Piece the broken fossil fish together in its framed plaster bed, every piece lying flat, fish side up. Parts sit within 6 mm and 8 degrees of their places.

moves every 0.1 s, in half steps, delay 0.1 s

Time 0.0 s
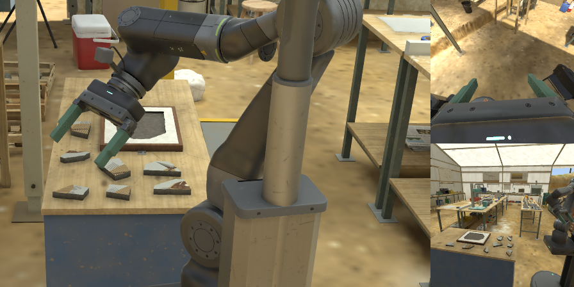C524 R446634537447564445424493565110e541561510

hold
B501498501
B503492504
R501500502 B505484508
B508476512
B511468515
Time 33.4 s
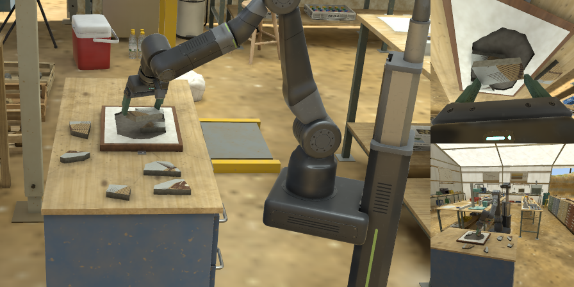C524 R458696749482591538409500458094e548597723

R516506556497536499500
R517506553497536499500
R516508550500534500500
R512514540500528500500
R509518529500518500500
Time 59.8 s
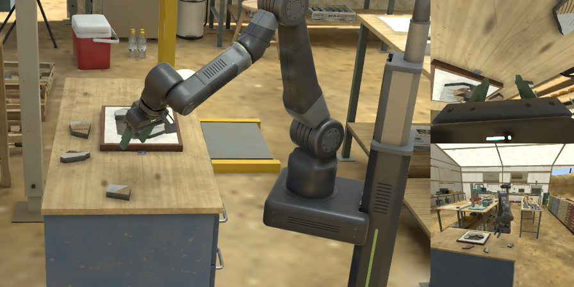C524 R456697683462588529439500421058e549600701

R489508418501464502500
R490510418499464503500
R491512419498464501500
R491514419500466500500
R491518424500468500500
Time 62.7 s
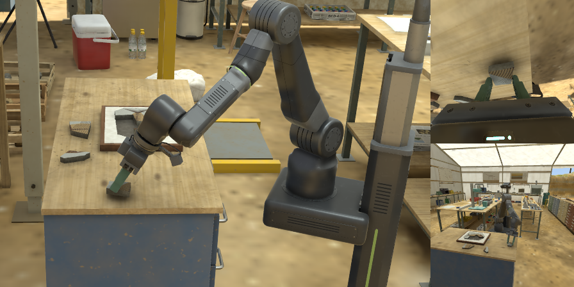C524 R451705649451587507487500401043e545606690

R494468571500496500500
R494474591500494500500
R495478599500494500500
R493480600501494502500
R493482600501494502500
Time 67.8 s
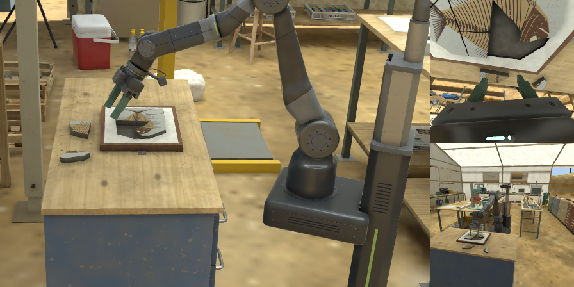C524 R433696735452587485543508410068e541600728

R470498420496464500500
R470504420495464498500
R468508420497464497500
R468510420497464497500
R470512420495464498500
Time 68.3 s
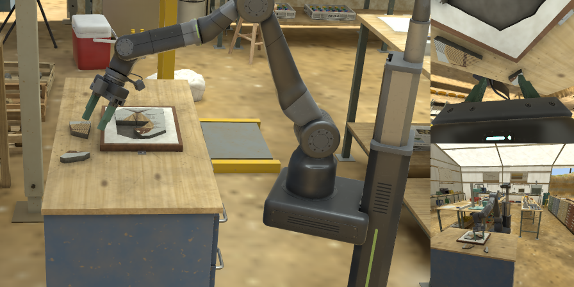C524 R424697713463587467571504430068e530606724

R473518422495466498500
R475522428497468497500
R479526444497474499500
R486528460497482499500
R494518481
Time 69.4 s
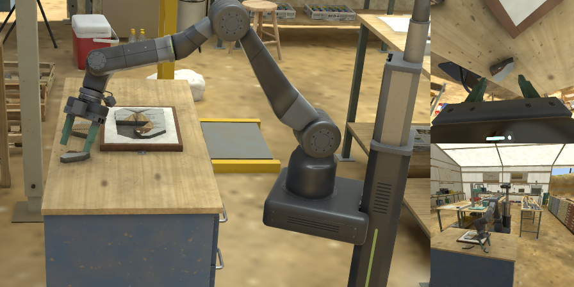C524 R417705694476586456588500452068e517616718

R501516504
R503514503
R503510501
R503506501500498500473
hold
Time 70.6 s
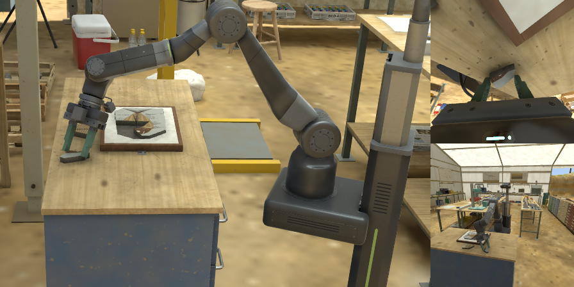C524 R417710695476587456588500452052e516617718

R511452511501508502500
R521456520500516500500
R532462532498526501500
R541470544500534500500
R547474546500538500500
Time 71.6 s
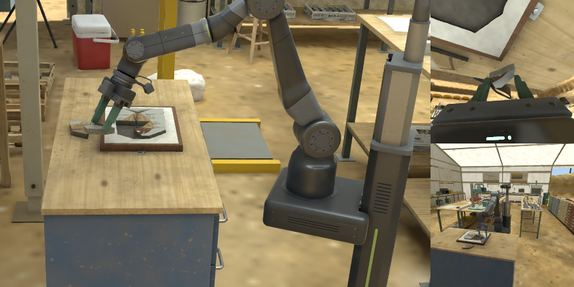C524 R434695712457586473553500415052e543599723

R547500546502536499500
R547502546500536500500
R547508546500536500500
R546512544500534500500
R536522535500528500500
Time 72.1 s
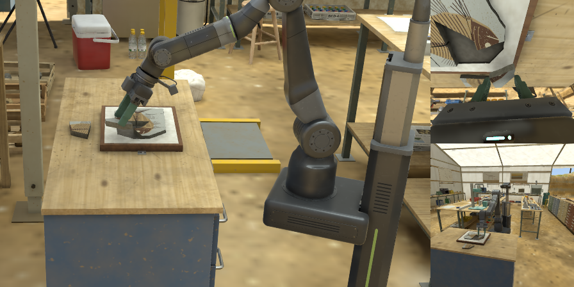C524 R446696725451586489521500402052e554595725

R525526524500520500500
R513518512500510500500
hold
hold
hold
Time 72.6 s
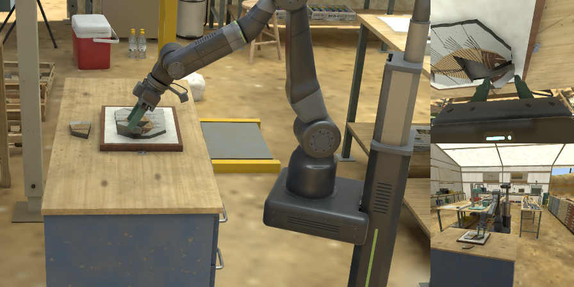C524 R451700729450586495509500400052e554595725

R501504502
R501508504500502500500
R504516505
R504520505503500501500
R503518501512500502500
R503512497518498501510
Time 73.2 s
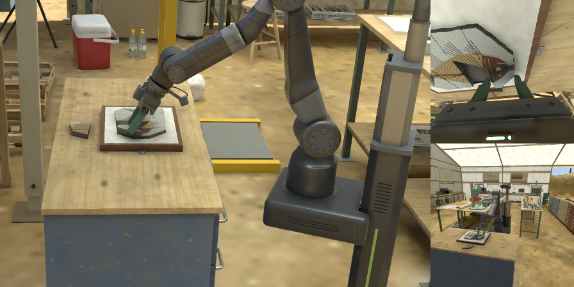C524 R451704730450586497508502400052e552596724

R503506497513498501506
R502500499
R503498501501500502500
hold
hold
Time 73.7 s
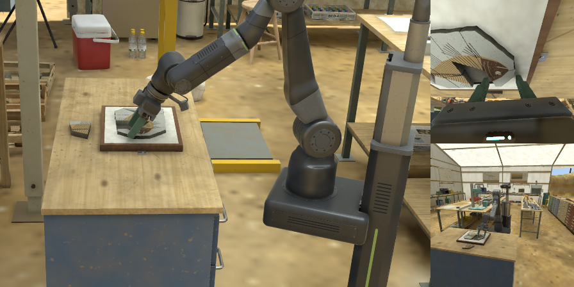C524 R451706730449586504509510401058e551596723

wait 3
R502482499
R498464501500500500513
R483456507
R466460512497498499526
R443472519496496500500
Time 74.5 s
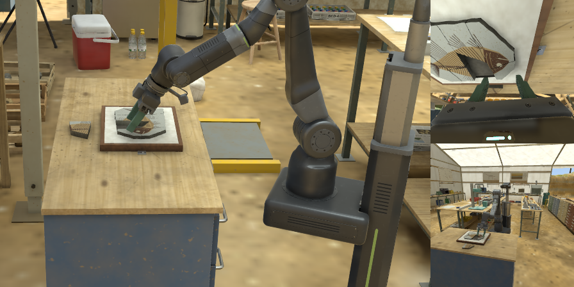C524 R449699730449586503509509401079e553595724

R426484526494494500513
R418496527493494499500
R418506527493494499513
R422516525494494500500
R428524525494494502500
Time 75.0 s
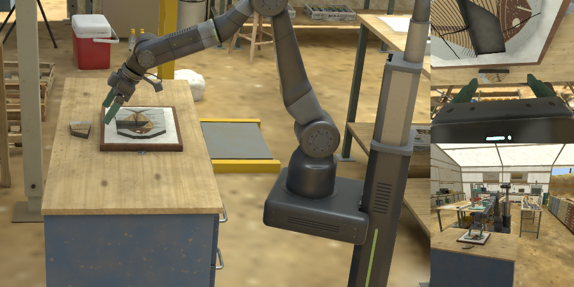C524 R428697737450587495515503401110e535603727

R443534519496496501500
R460540514498496501500
R481526506498498501500
R495508504
hold
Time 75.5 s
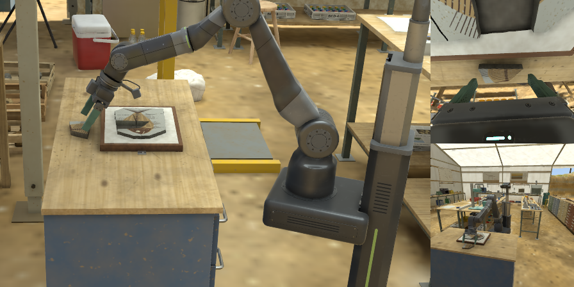C524 R416705741450586491518500402110e525609729

hold
R502506499
R502514499
R502516499
R503514501
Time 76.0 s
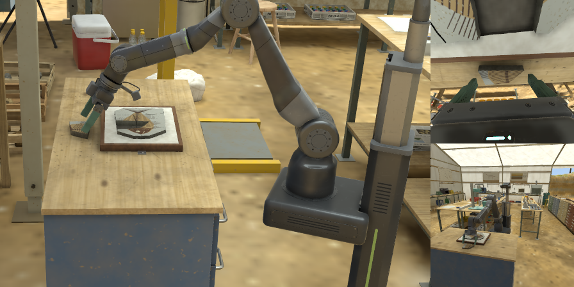C524 R416707741450586491518500402110e524610729

R503510501
R503506501500500500477
R502504499
hold
hold
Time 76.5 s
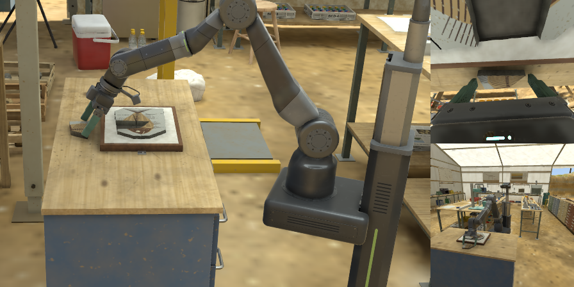C524 R416710741450586491518500402108e523611729

hold
hold
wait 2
R503478501
R504460500500498500500
R509456501500492500500
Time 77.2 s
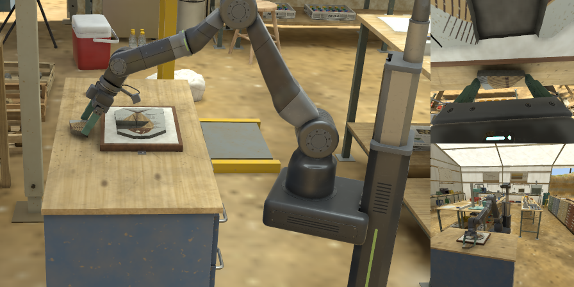C524 R416706741450586491519500402098e524609729

R513462501500484500500
R520468503502474499500
R527474504501466497500
R530478505501462497500
R532480504501462497500
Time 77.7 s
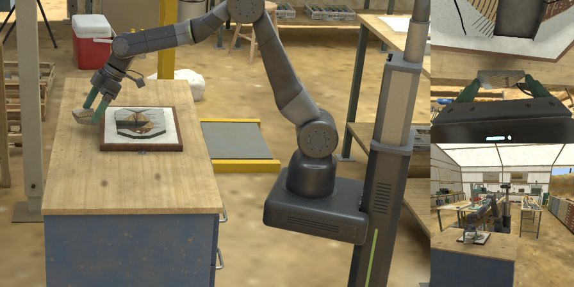C524 R421699741456587479543500410098e529606733

R531484502502462499500
R529484503502462499500
R529486503502464499500
R532488504503464497500
R532490504504462499500
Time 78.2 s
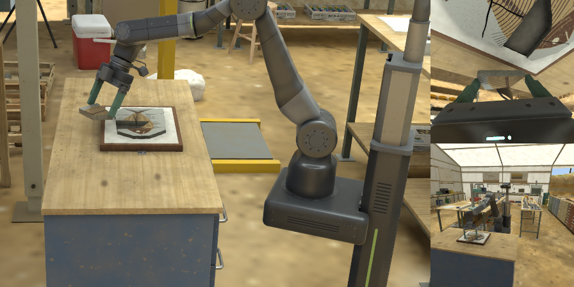C524 R430695742467589467572501431098e531606736

R530490505502462499500
R533492506502462499500
R533496506502462499500
R532496504502464499500
R532498504504464499500
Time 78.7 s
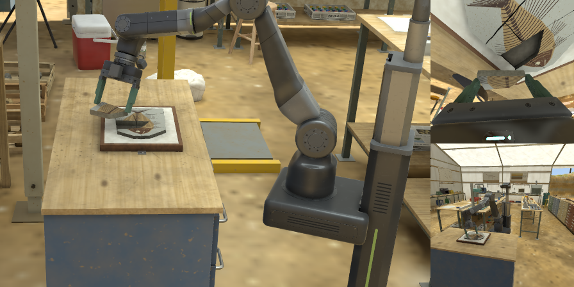C524 R438694744481590460592501461098e530606738

R533500506504462500500
R531502507503462501500
R531504507502464499500
R531506507502464499500
R531508507503464501500
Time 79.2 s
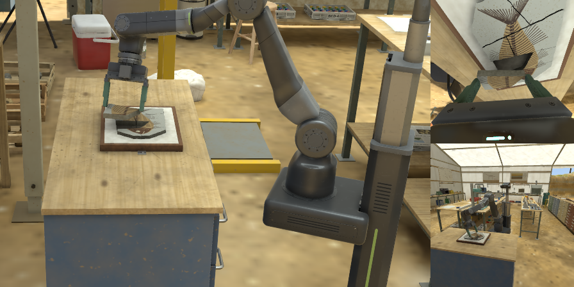C524 R446695745496591458600502495098e529607739

R531510507503466501500
R526516505503472501500
R517520504502480499500
R509512501500490500500
hold
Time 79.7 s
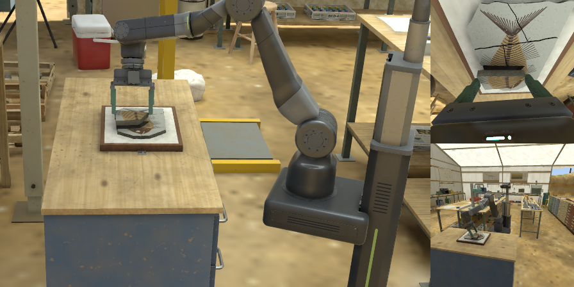C524 R451700746505592460598502518098e528608740

hold
hold
R503504501
R503508501
R503510497
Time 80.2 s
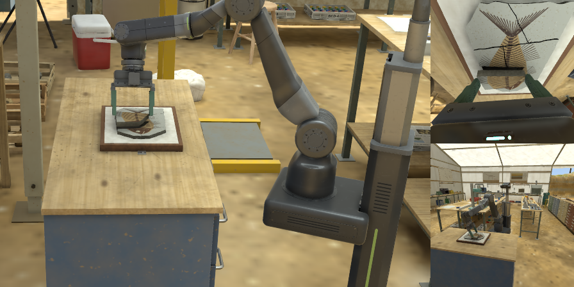C524 R451701747505592460598502518098e528608740

R504512494
R506512498492498497500
R503512503484498493500
R502512506484500487500
R501510504491500484510
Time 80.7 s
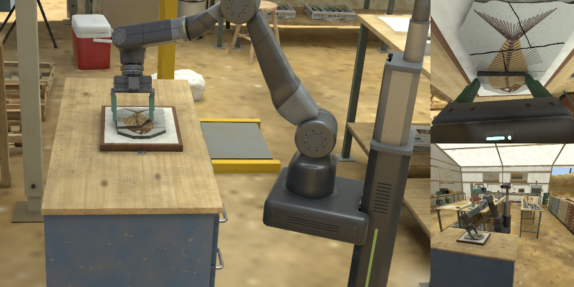C524 R452705747510587453598498519098e523611742

R501506502496500491506
R502502499499500496500
hold
hold
hold
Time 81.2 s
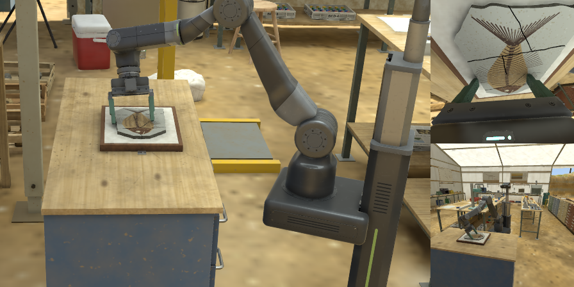C524 R452706747515586451598494519104e520613743

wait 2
R502480499
R502460499501502502503
R508456499501508502503
R516464498500514500504
R526464496501524502500
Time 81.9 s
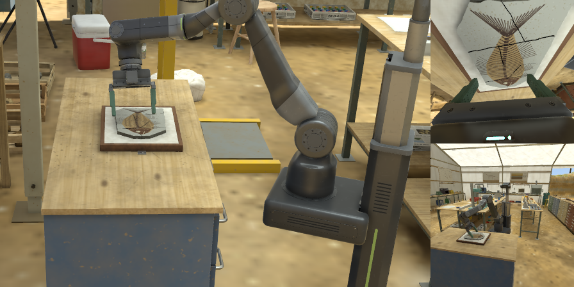C524 R453698746512586451599494513108e526610742

R533462495501532502500
R536462494501534502500
R535466495501534502500
R535466495501534502500
R535468497503534501500
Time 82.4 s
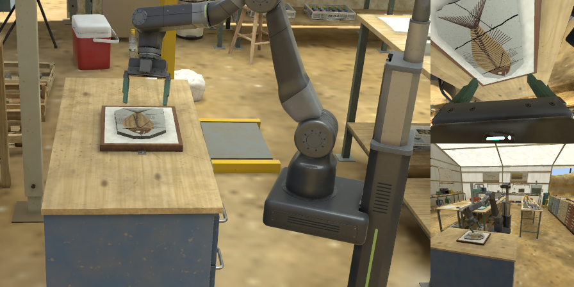C524 R462688745494587451598496481108e544599740

R535470497503534501500
R535470497503534501500
R535472497501534502500
R537474496501534502500
R537476496502534499500
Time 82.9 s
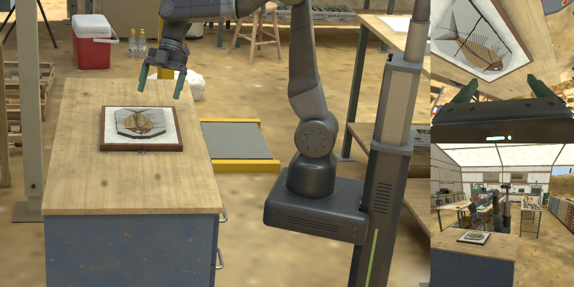C524 R471681744477587457587498450108e563593735

R535478497502534499500
R533480497503534501500
R536480498503534501500
R536482498502534499500
R534486499502532499500
